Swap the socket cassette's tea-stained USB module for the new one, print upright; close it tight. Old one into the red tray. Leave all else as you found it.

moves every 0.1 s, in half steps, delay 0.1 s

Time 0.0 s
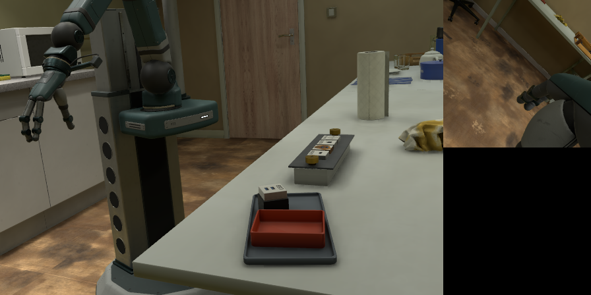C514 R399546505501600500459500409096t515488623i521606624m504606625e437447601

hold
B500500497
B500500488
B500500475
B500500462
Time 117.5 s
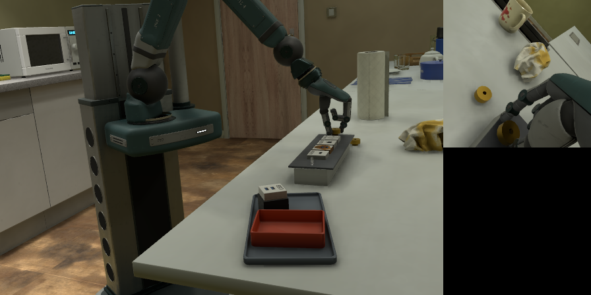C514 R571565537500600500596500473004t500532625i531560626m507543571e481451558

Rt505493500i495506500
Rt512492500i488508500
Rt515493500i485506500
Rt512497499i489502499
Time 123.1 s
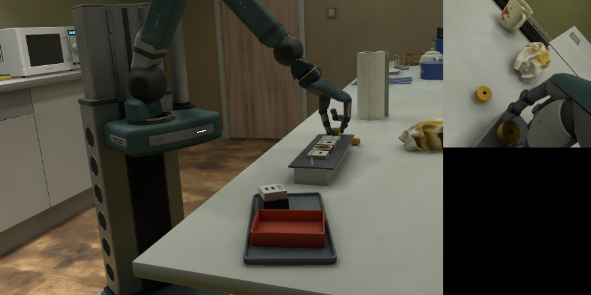C514 R571565537500600500596500473003t501533624i528560626m507543571e481451558

Rt495497500i504501500
Rt497495500i503502500
Rt503493500i497505500
Rt511492500i490508500
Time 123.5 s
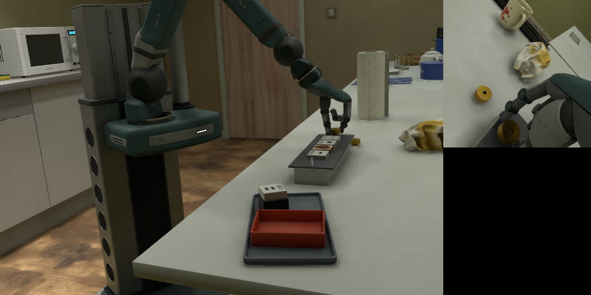C514 R571565537500600500596500474008t498530625i531562626m507543571e481451558

Rt515492500i485507500
Rt513496499i487503499
Rt508502499i493497499
Rt504509498i498491498
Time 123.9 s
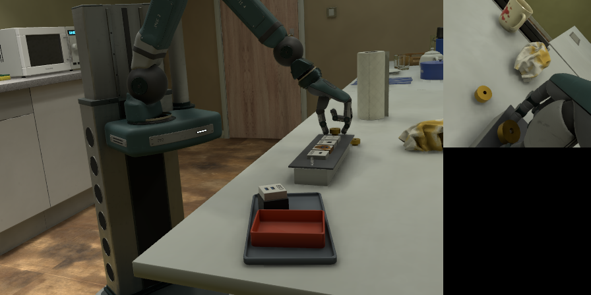C514 R571565537500600500596500474016t514524624i516567625m507543571e481451558

Rt502512498i501488498
Rt499510498
Rt498510499i502490498
Rt497510498i503490497
Rt496511498i504489497
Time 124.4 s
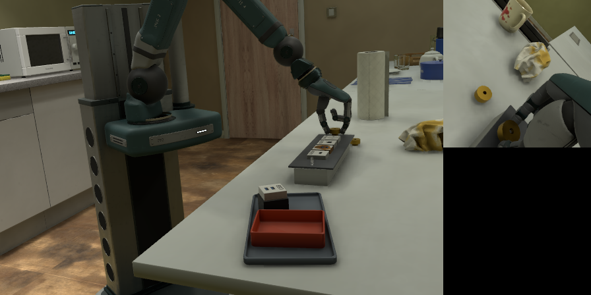C514 R571565537500600500596500474012t513527624i516564626m507543571e481451558

Rt495512498i505489497
Rt495513498i505488497
Rt496513498i504487497
Rt499513498i503486497
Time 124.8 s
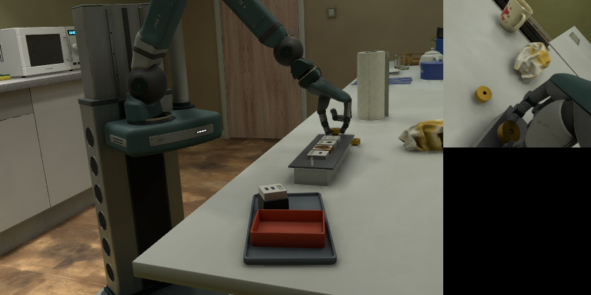C514 R571565537500600500596500473007t505531624i524562626m507543571e481451558

Rt501512499
Rt496502501i503497500
Rt495498501i504500500
Rt496497500i503501500
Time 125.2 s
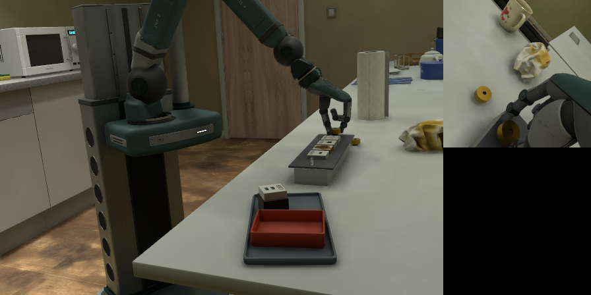C514 R571565537500600500596500473004t499533625i530560626m507543571e481451558

Rt501495499i499504499
Rt508492500i492507500
Rt514491500i487508500
Rt514493500i486506500
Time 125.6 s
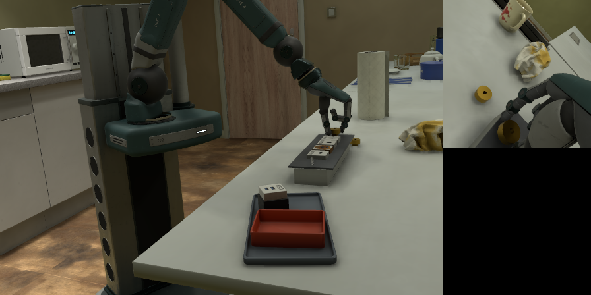C514 R571565537500600500596500474012t502527625i527565626m507543571e481451558

Rt510499499i491500499
Rt505507499i496493499
Rt502512498i499488498
Rt499511498i501488498
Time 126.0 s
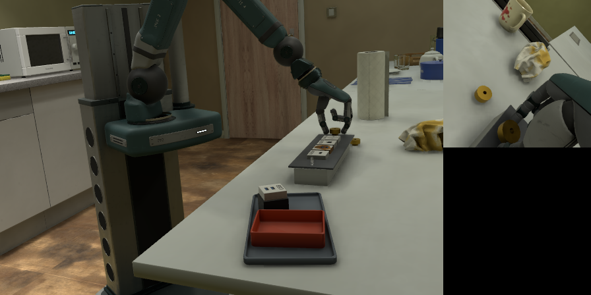C514 R571565537500600500596500474013t514526624i516565625m507543571e481451558

hold
Rt497510498i503490497
Rt497511498i504490497
Rt496512498i505489497
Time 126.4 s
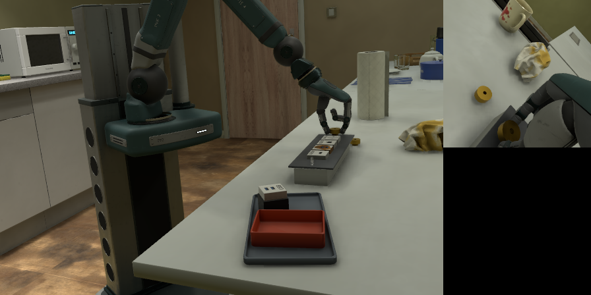C514 R571565537500600500596500474011t513527624i516564625m507543571e481451558

Rt496512498i505488497
Rt496513498i504488497
Rt497513498i503487497
Rt499513499i501487497
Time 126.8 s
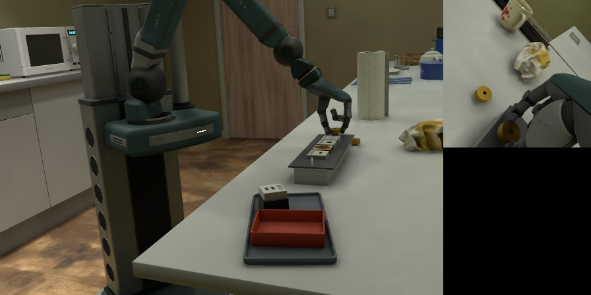C514 R571565537500600500596500473007t505530624i525562626m507543571e481451558

Rt502510500i500489498
Rt500505500i500493499
Rt496500500i502499500
Rt494498499i503501499
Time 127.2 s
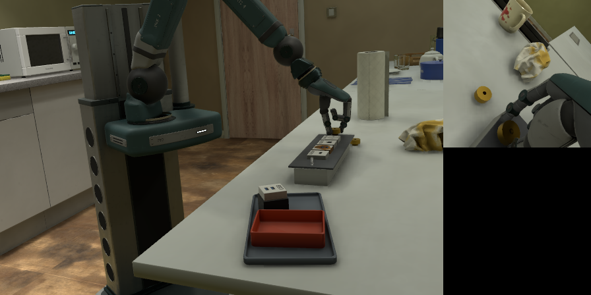C514 R571565537500600500596500473003t502533625i530559626m507543571e481451558

Rt498495499i500504499
Rt505492500i494507500
Rt513491500i488508500
Rt515493500i485506500
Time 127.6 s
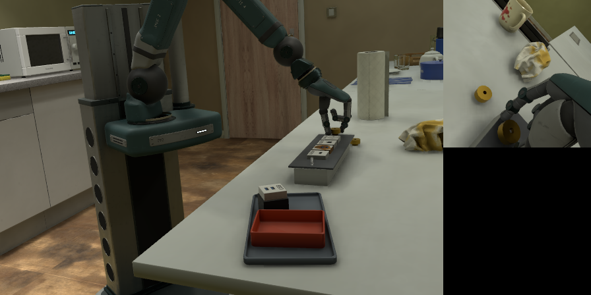C514 R571565537500600500596500474011t501528624i528564626m507543571e481451558

Rt499501500i501500500
Rt503500500i497502500m499500503
Rt504500500i496502500m499500504
Rt508504500i493500500
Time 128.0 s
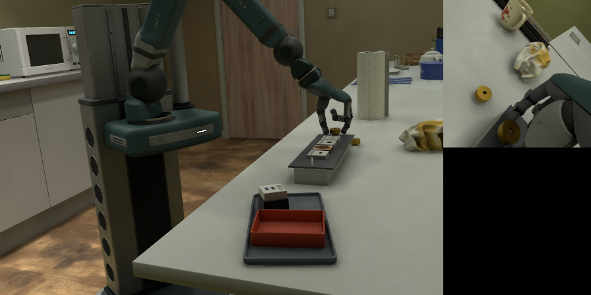C514 R571565537500600500596500474016t508525625i521568626m506543572e481451558

Rt505507500i496496500
Rt502506500i499494500
Rt501500500i500493500
Rt501503499i500497499
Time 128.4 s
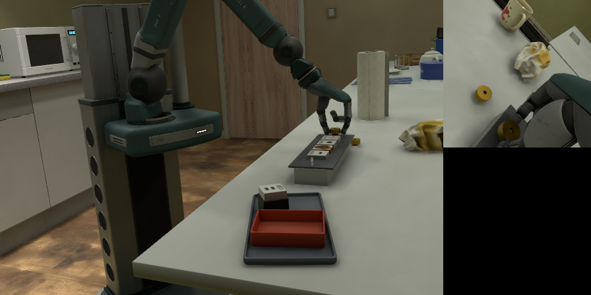C514 R571565537500600500596500474013t514527625i515566626m506543574e481451558

Rt501507498i500494498m500501499
Rt502513497i501491497m500500497
hold
Rm500500497
Rt501510498m500500497
Rm500500497
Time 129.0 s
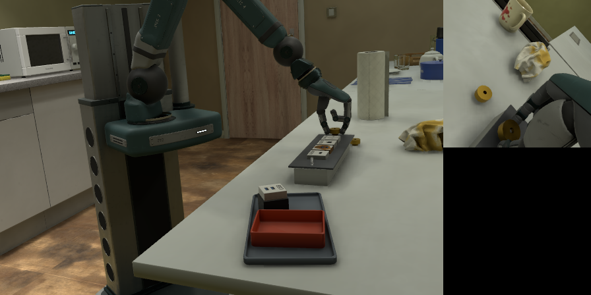C514 R571565537500600500596500474012t514527625i515564625m506544571e481451558

hold
Rm500500497
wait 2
Rm500500497
hold
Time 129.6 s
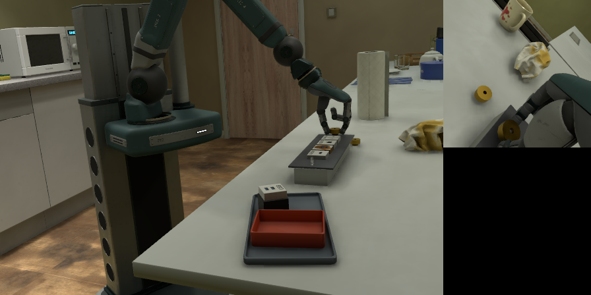C514 R571565537500600500596500474012t514527625i515564625m506544567e481451558

hold
Rt502510498m500501498
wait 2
Rt501506499i501494499m500500501
Rt500497500i500503500m500499503
Rt500495500i500505500
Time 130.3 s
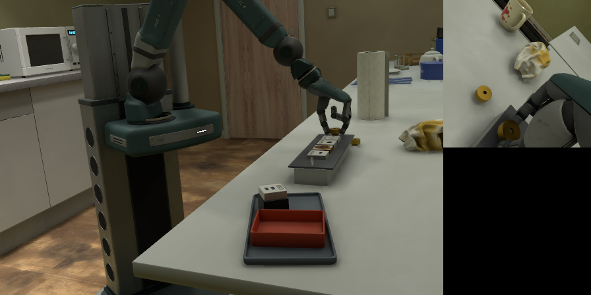C514 R571565537500600500596500474013t514527625i515565626m506544564e481451558

Rm500500503
Rm500500503
hold
Rm500500502
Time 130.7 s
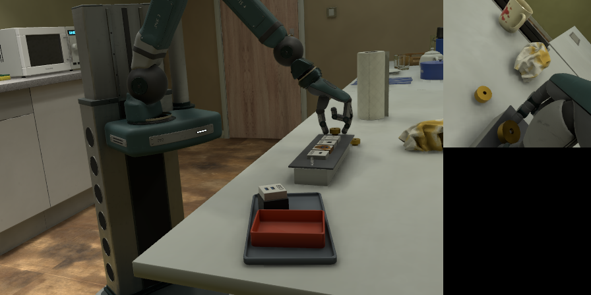C514 R571565537500600500596500474019t514522625i515569626m506544567e481451558

Rt500504500i500496500
Rt501509499i501491499m500500502
Rt501513498i501487498
Rt498511498i501488498
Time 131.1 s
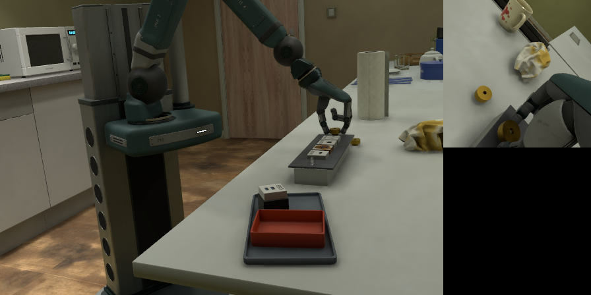C514 R571565537500600500596500474013t514526625i515565625m506544570e481451558

Rt498510498i502490498
Rt497510498i503490497
Rt497511498i504490497
Rt496512498i505489497
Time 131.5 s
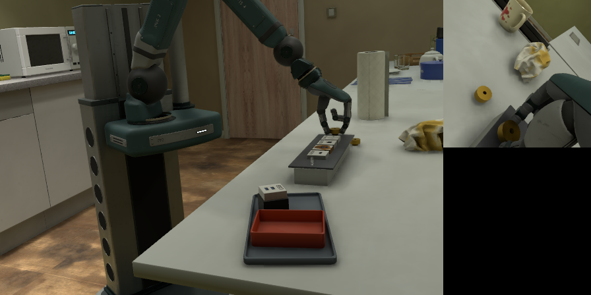C514 R571565537500600500596500474012t511527625i517564626m506544570e481451558

Rt496513498i505489497
Rt497514498i505488497m500500501
Rt498514499i503487497
Ri501487497
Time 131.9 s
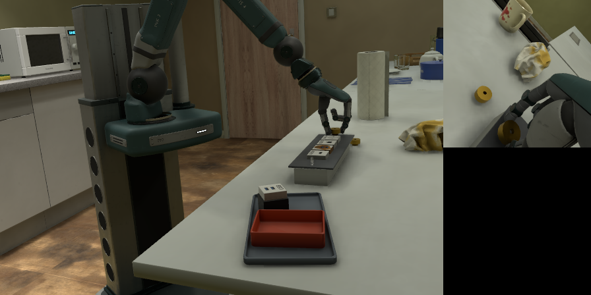C514 R571565537500600500596500474005t503532625i527561626m506544571e481451558

Rt496503500i503496500
Rt495499500i503499500
Rt494498500i503501500
Rt498496500i500503500
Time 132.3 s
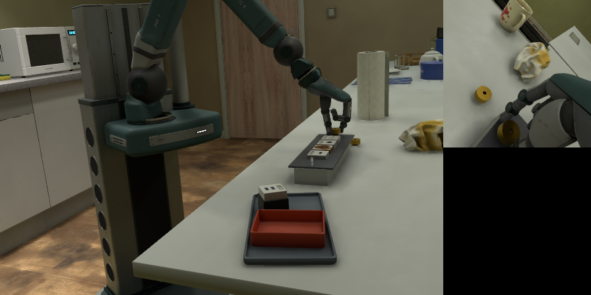C514 R571565537500600500596500473004t498532625i531560626m506544571e481451558

Rt505493500i494507500
Rt512491500i488508499
Rt515492500i485507500
Rt512497499i490502499
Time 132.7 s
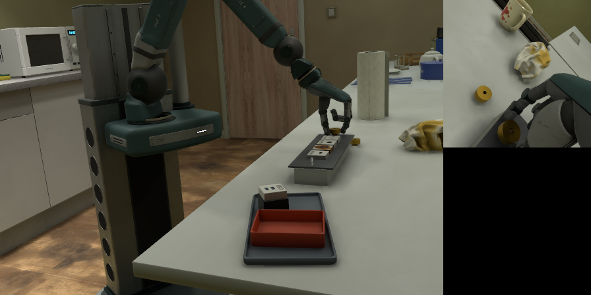C514 R571565537500600500596500474016t507525625i521568626m506544571e481451558

Rt507504499i495495499
Rt503510498i499489498
Rt501512498i500488498
Rt499510498i502490498
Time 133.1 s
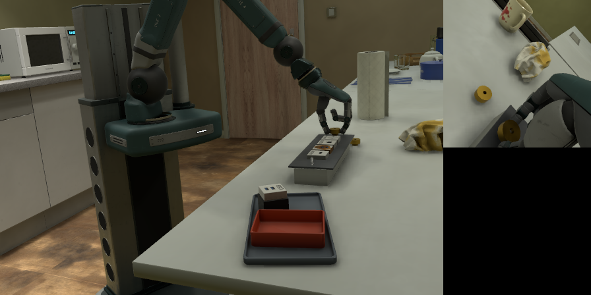C514 R571565537500600500596500474012t513527624i515564625m506544571e481451558

Rt498510499i503490498
Rt497510499i504490498
Rt496511498i504489497
Rt496512498i504489497
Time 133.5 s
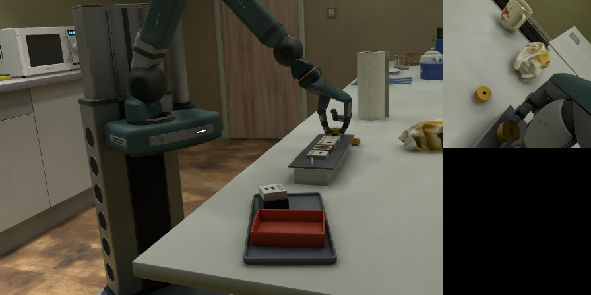C514 R571565537500600500596500473010t508528625i520564626m506544571e481451558

Rt497513498i504488497
Rt498513499i504487497
Rt499513499i502487497
Rt501512499i500487497
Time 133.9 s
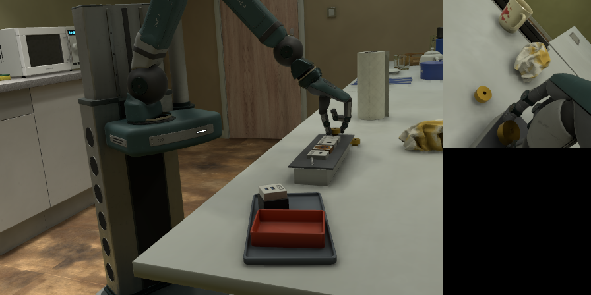C514 R571565537500600500596500473004t502533625i527560626m506544571e481451558

Rt496501500i503498500
Rt495497500i504501500
Rt497496500i503502499
Rt502493500i497505499
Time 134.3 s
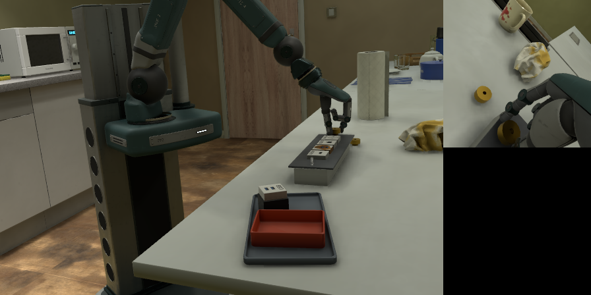C514 R571565537500600500596500473005t497532625i532560626m506544571e481451558

Rt510491500i491508500
Rt515491500i486508500
Rt513495500i487504500
Rt508501499i492498499
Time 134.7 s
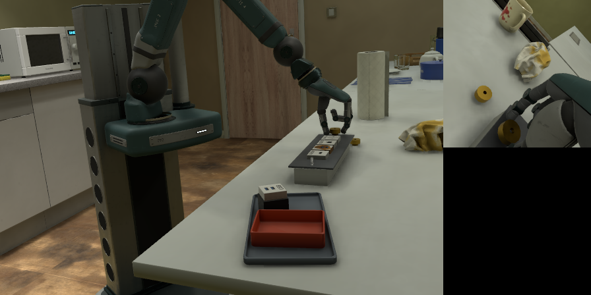C514 R571565537500600500596500474017t512523625i517568625m506544571e481451558

Rt504508499i497491499
Rt502512498i500488498
Rt499511498i501489498
Ri502490498
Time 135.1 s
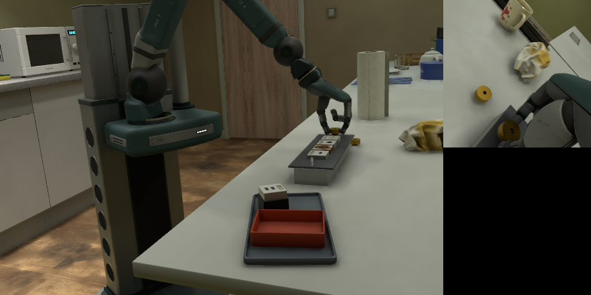C514 R571565537500600500596500474012t513527624i515564625m506544571e481451558

Rt498510498i504490498
Rt497511498i505489497
Rt496512498i505489497
Rt496513499i504488497
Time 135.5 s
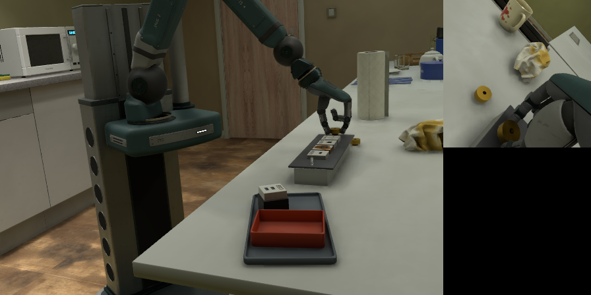C514 R571565537500600500596500473010t508529624i520564626m506544571e481451558

Rt497513499i503487497
Rt499513499i502487497
Rt501512499i501487497
Rt496502500i503496500
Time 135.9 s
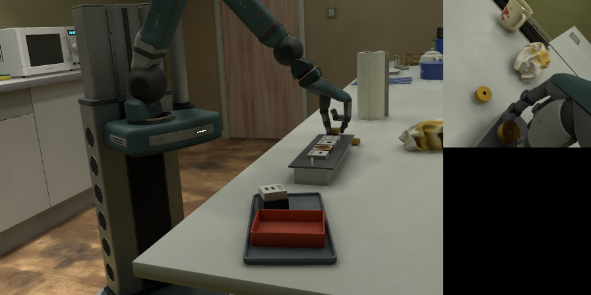C514 R571565537500600500596500473002t501534625i528560626m506544571e481451558

Rt495498500i504499500
Rt496497500i504501500
Rt500495500i500504499
Rt507492500i493507499
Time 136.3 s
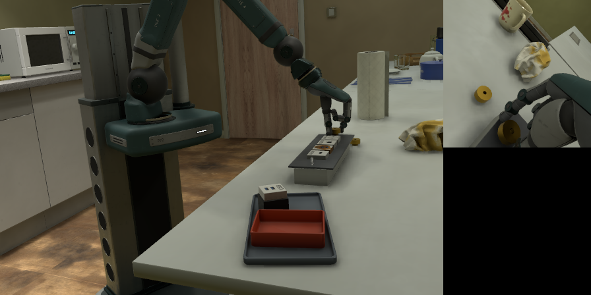C514 R571565537500600500596500474007t497531625i531562626m506544571e481451558

Rt513491500i487508500
Rt515492500i486506500
Rt510498500i490501500
Rt506506499i496494499
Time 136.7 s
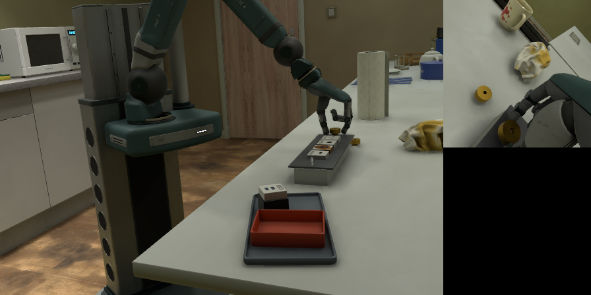C514 R571565537500600500596500474018t512523625i517568626m506544571e481451558

Rt502512498i499489498
Rt500512498i501488498
Rt498510498
Rt498510498i503490498
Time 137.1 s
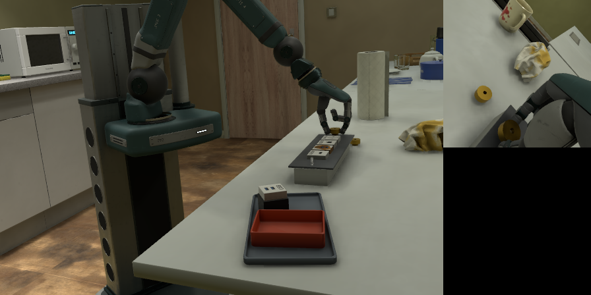C514 R571565537500600500596500474012t513527625i516564626m506544571e481451558

Rt497511498i504490497
Rt497512498i505489497
Rt496513498i504488497
Rt497513498i504488497
